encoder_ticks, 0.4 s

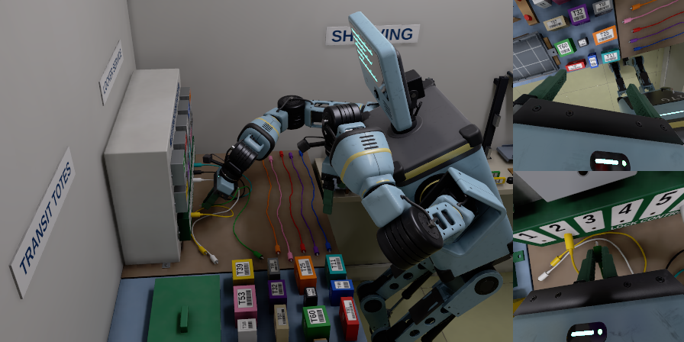R joints 118 25 -93 85 57 -70 67, 684 -120 91, 57 -1 -82, -1 -100 0, 13. L joints 149 49 -76 118 126 -111 49, 356 214 334, 0 -1 -100, -48 -88 1, 110. Torso joints 380. Base. Camera 626 1227 1056, -6 -84 -53, -100 8 -1
3389,2335,985,3010,2702,1253,2812,13,3741,2607,1180,3385,3486,790,2609,110,380,0,0,2048

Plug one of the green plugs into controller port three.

3386,2313,994,2946,2714,1269,2771,0,3741,2607,1180,3385,3487,790,2609,110,380,0,0,2048
